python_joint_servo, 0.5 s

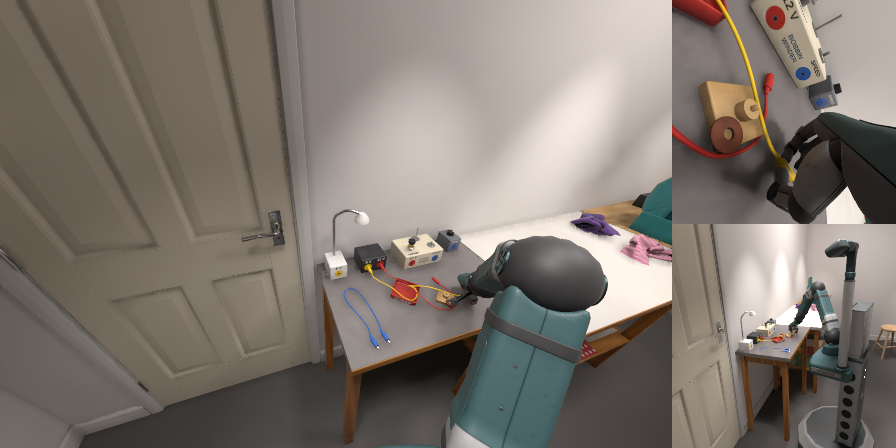R joints 35 28 113 -5 -36, 530 -343 8, -4 -41 -91, 99 -13 2, 0, tips 18 35 105, 20 57 107, 7 43 71. Torso joints 491. Base. Camera 29 167 664, 84 -5 -54, -6 -100 0
arm.servo_j([0.617, 0.495, 1.970, -0.090, -0.626])
arm.gripper.move(0.000)
arm.move_thumb(0.018, 0.035, 0.105)
arm.move_index(0.020, 0.057, 0.107)
arm.move_middle(0.007, 0.043, 0.071)
torso.move(0.491)
base.move(0.000, 0.000, 0.000)

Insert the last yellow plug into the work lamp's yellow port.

arm.servo_j([0.569, 0.296, 1.906, 0.238, -0.804])
arm.move_thumb(0.018, 0.041, 0.103)
arm.move_index(0.020, 0.052, 0.105)
arm.move_middle(0.007, 0.043, 0.066)
